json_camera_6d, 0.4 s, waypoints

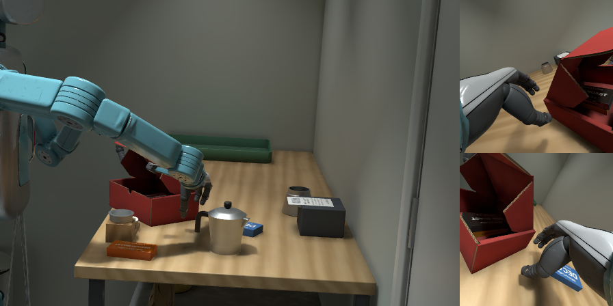R -96 133 1827, -16 82 55, 46 -43 77, 58, tips 15 11 124, 21 83 125, 4 83 126. L -255 24 2057, 34 93 -14, -94 33 -12, 58, tips 15 -10 125, 21 -83 126, 4 -83 125. Base. Camera 548, 6 -98 -19
{"right": {"position": [-0.096, 0.133, 1.827], "rotation": [-0.870, -0.382, 0.310, 0.465, -0.430, 0.774], "gripper": 0.058, "thumb": [0.015, 0.011, 0.124], "index": [0.021, 0.083, 0.125], "middle": [0.004, 0.083, 0.126]}, "left": {"position": [-0.255, 0.024, 2.057], "rotation": [0.068, -0.173, -0.983, -0.937, 0.328, -0.122], "gripper": 0.058, "thumb": [0.015, -0.010, 0.125], "index": [0.021, -0.083, 0.126], "middle": [0.004, -0.083, 0.125]}, "base": [0.000, 0.000, 0.000]}

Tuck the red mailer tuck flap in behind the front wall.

{"right": {"position": [-0.117, 0.153, 1.811], "rotation": [-0.799, -0.532, 0.281, 0.521, -0.378, 0.765], "gripper": 0.058, "thumb": [0.015, 0.011, 0.124], "index": [0.021, 0.083, 0.125], "middle": [0.004, 0.083, 0.125]}, "left": {"position": [-0.297, 0.075, 2.063], "rotation": [0.143, -0.242, -0.960, -0.939, 0.273, -0.208], "gripper": 0.058, "thumb": [0.015, -0.010, 0.124], "index": [0.021, -0.083, 0.126], "middle": [0.004, -0.083, 0.125]}, "base": [0.000, 0.000, 0.000]}
